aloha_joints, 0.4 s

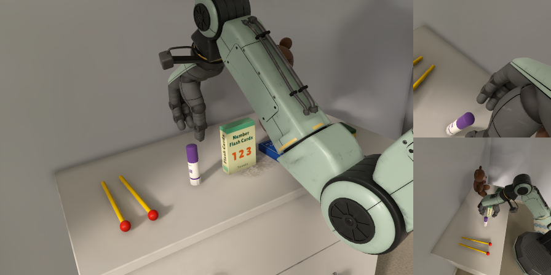R joints 35 28 108 -5 -99 7, 590 -356 147, 0 0 -100, 71 -70 0, 49, tips 20 22 149, 27 91 150, 5 90 150, -16 89 146. Torso joints 585. Camera 346 253 431, 30 -85 -43, -95 -29 -9
[0.618, 0.490, 1.889, -0.095, -1.729, 0.118, 0.43, 0.020, 0.022, 0.149, 0.027, 0.091, 0.150, 0.005, 0.090, 0.150, -0.016, 0.089, 0.146, 0.585]

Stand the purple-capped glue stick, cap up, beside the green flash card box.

[0.620, 0.481, 2.098, -0.100, -1.930, 0.096, 0.63, 0.020, 0.011, 0.149, 0.027, 0.102, 0.150, 0.005, 0.102, 0.150, -0.016, 0.103, 0.146, 0.585]
